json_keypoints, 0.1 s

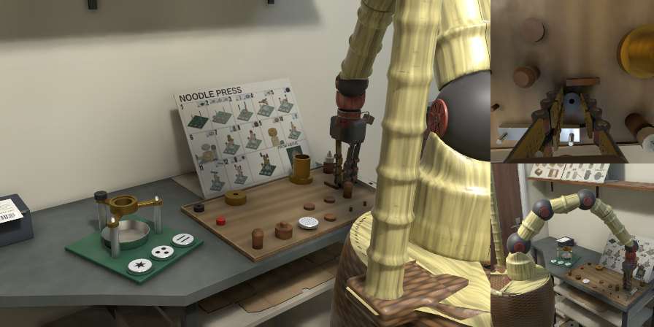R 647 -236 831, 0 0 -100, 98 21 0, 25. Base. Camera -429 566 1372, 85 -39 -35, -41 -91 1
{"arm": {"points": [646.4, -236.6, 951.0, 624.6, -241.2, 831.0, 668.5, -231.6, 831.0]}, "base": [0.0, 0.0, 0.000]}

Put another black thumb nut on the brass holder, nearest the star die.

{"arm": {"points": [646.5, -231.7, 961.8, 636.7, -233.7, 841.8, 656.1, -229.0, 841.8]}}
